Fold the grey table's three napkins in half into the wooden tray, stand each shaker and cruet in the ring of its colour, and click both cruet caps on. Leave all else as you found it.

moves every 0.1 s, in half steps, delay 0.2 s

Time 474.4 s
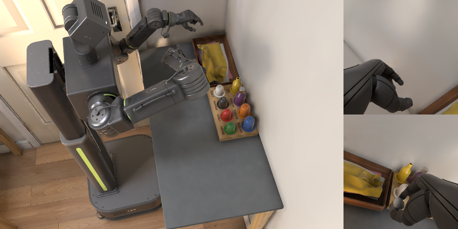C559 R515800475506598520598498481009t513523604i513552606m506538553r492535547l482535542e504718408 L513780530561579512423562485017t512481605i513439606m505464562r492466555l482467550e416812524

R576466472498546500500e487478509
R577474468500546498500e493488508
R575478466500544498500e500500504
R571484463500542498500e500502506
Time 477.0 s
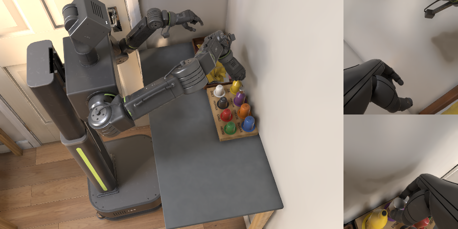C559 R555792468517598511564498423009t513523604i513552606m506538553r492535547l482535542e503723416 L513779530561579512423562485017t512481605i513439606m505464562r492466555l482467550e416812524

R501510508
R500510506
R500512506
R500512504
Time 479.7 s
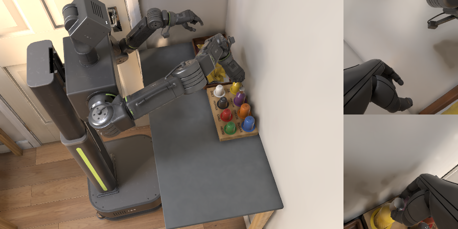C559 R555800471517598511564498423009t512524604i513552606m506538553r491536547l482535542e503729420 L513779530561579512423562485017t512481605i513439606m505464562r492466555l482467550e416812524

R498508498
R498508498
R498498498
hold
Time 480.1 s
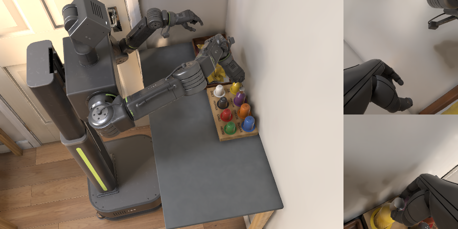C559 R555800471517598511564498423009t512524604i513552606m506538553r491536547l482535542e503730420 L513779530561579512423562485017t512481605i513439606m505464562r492466555l482467550e416812524

hold
hold
hold
hold
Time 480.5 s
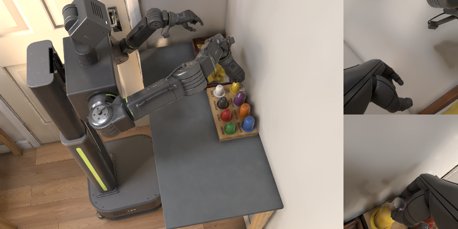C559 R555800471517598511564498423009t512524604i513552606m506538553r491536547l482535542e503730420 L514780530560579512423562485017t512481605i513439606m505464562r492466555l482467550e416812524

Rt501508498i502491497
Rt500501500i500499500
Rt500499500i500501500
Rt500499500i500502500
Rt500498500i500502500
Rt500498500i500502500
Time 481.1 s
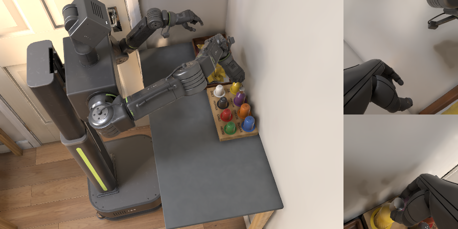C559 R555800471517598511564498423011t512522604i513554606m506538553r491536547l482535542e503730420 L513779530561579512423562485017t512481605i513439606m505464562r492466555l482467550e416812524

Rt500495500i499506500m500499503r500500501l500500501
Rt501496500m500499506r500500503l500498504
Rt501499500m500498506r500499503l500499503
Rm499500506r500498505l501498505
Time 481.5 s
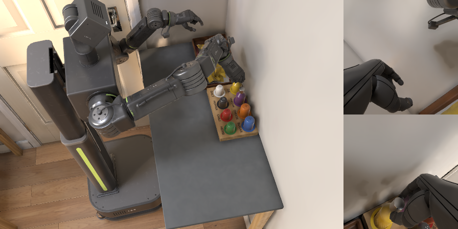C559 R555800471517598511564498423015t512520604i513557606m506538553r491536547l482535543e503730420 L514779530561579512423562485017t512481605i513439606m505464562r492466555l482467550e416812524

Rr500499503
Ri501499499m500500502r500500503l501499503
R498496498m500500502r500500502
Ri500499500l500500501
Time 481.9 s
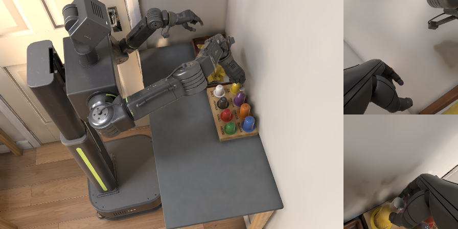C559 R555800471517598511564498423018t513518604i512561606m505536561r491534552l482533548e503730420 L513779530561579512423562485017t512481605i513439606m505464562r492466555l482467550e416812524

Rr500500501l500500501
R498494496r500500501
R498488496
R498482496e498488504
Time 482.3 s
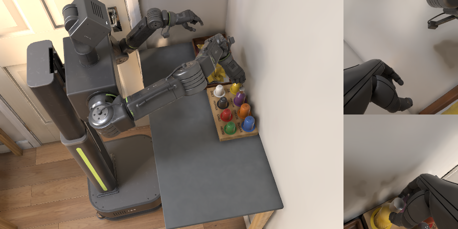C559 R555800471517598511564498423017t513519604i512560606m505536562r491535554l482532549e503730420 L513779530561579512423562485017t512481605i513439606m505464562r492466555l482467550e416812524

R498478498r500499501e496484504
R498478498e494482502
R498480498e496486504
R498484498
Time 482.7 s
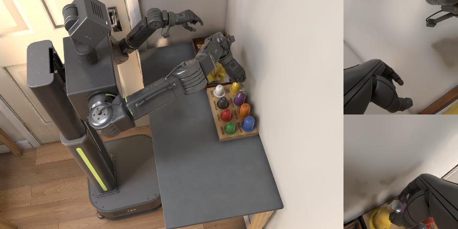C559 R555797471517598512564498423017t513519604i512560606m505536562r491534555l482532550e503728419 L513779530561579512423562485017t512481605i513439606m505464562r492466555l482467550e416812524

R498486498
hold
hold
hold
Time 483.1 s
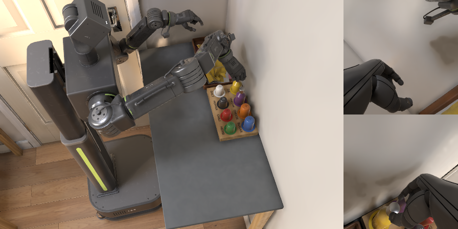C559 R555795471517598512564498423017t513519604i512560606m505536562r491534556l482532550e502726420 L513779530561579512423562485017t512481605i513439606m505464562r492466555l482467550e416812524

hold
R498496498t500504501i500494500
R498496500
Rt500504500i500493500
Rt500506500i501493500
R498498498t500506500i501493500
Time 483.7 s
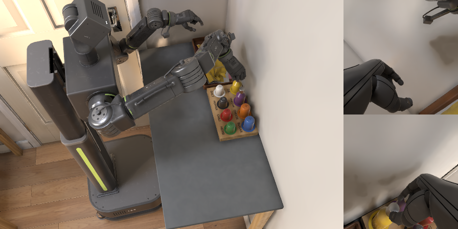C559 R555794471517598511564498423013t513521605i512557606m505536562r491534556l482532550e502725420 L513779530561579512423562485017t512481605i513439606m505464562r492466555l482467550e416812524

Rt500505500i501493500
Rt500506500i501493500
Rt500506499i501493499
Rt500506500
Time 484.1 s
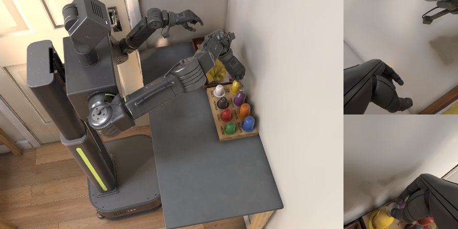C559 R555794471517598511564498423003t513527605i513549606m505536562r491534556l482532550e502725420 L513779530561579512423562485017t512481605i513439606m505464562r492466555l482467550e416812524

Rt500505500
Rt500505500
Rt500504499i500496499
Rt500505498i501494498m500500498r500500498l500501499
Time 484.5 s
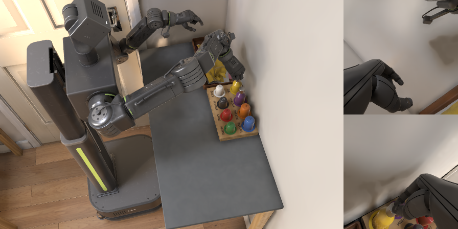C559 R555794471517598511564498423000t513532605i514543605m505536562r491534556l482532550e502725420 L513779530561579512423562485017t512481605i513439606m505464562r492466555l482467550e416812524

Rt500505498m500500497l501501498
Rr500500497
Rm500500497l500500498
R498502498r500500498l500500498
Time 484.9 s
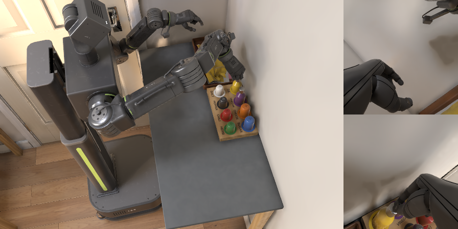C559 R555794471517598511564498423000t512534605i514542605m505537560r491534554l482533548e502725420 L513779530561579512423562485017t512481605i513439606m505464562r492466555l482467550e416812524

R498506496r500501498
R498512496m500500499
R498516496
R498520496t501509497i501491497
R500524496t501510496i501490496m500500498r500501498l500501498
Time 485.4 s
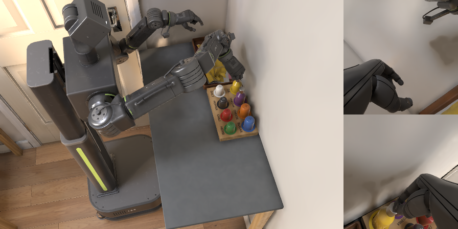C559 R555795471517598512564498423000t513534605i514542605m505537558r492534551l482533546e502726420 L513779530561579512423562485017t512481605i513439606m505464562r492466555l482467550e416812524

R500524496
R500526496m500500497
Rr500501498l500501498
R500528498m500500498
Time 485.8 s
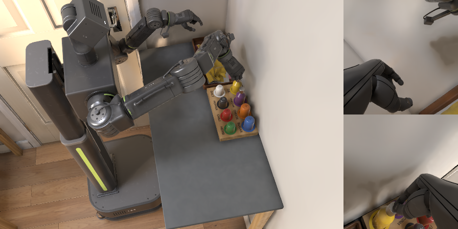C559 R555795471518598512564498423000t513533604i514541605m505537556r492535550l482534545e502726420 L513779530561579512423562485017t512481605i513439606m505464562r492466555l482467550e416812524

Rm500501498r500501498
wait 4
R500530496
hold
hold
R500528498
hold
hold
R502510498
R500516498
R500512496
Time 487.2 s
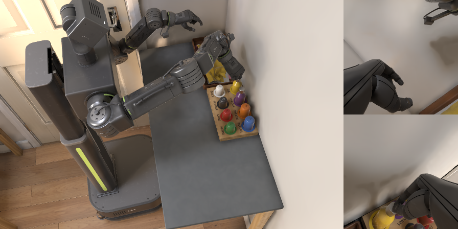C559 R555795471518598512564498423000t513533604i514541605m505538553r492536547l482535543e502727420 L513779530561579512423562485017t512481605i513439606m505464562r492466555l482467550e416812524

R500506496
R500500496
R500496496
R498492496
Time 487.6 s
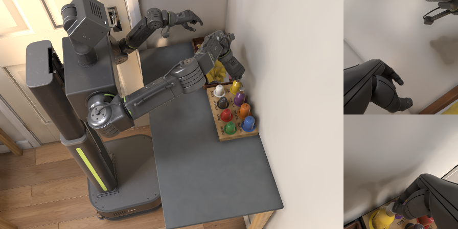C559 R555795471517598512564498423000t513533604i514541605m505538553r492536547l482535543e502726419 L513779530561579512423562485017t512481605i513439606m505464562r492466555l482467550e416812524

hold
R496492498t501510497
hold
hold
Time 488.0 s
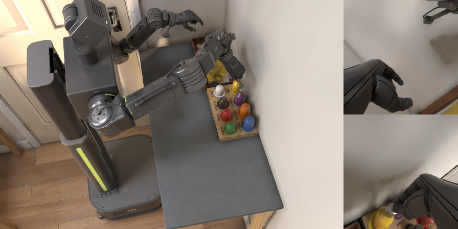C559 R556794471517598512564498423000t512534604i514541605m505538553r492536547l482535543e502726419 L514779530560579512423562485017t512481605i513439606m505464562r492466555l482467550e416812524

hold
hold
Rt501508497i501493497m500500501
Rt501497499i500504500m500499504r500498502l500500501
Rt500487500i498519502m500499507r500498506l500499504
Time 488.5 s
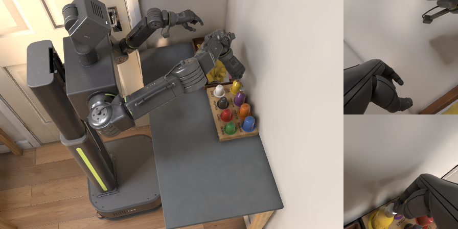C559 R555794471517598512564498423000t512534604i514542605m505538553r492536547l482535543e502726419 L514779530561579512423562485017t512481605i513439606m505464562r492466555l482467550e416812524

Rt500483500i498521501m500501506r500498507l501498504
Ri499516500m500500505
Rm500499503r500500503l500500502
Rm500499503l500500501
